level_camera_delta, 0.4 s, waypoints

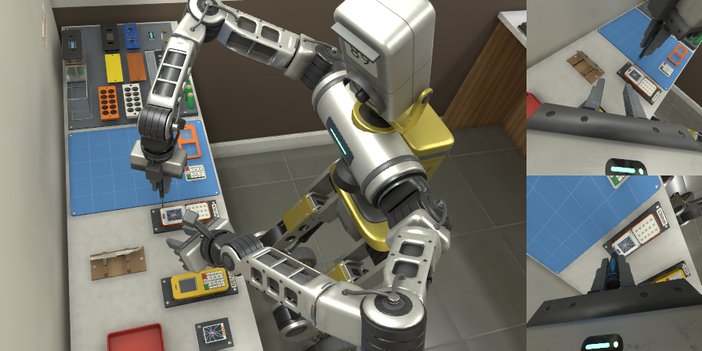R -124 893 645, 0 100 0, 99 0 -17, 16. L -65 867 500, -58 64 50, 66 0 76, 34. Base. Camera 1006, 10 78 61, 99 -12 0

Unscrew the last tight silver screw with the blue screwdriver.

R498500501501607500485 L499500501501500501500 B500500500
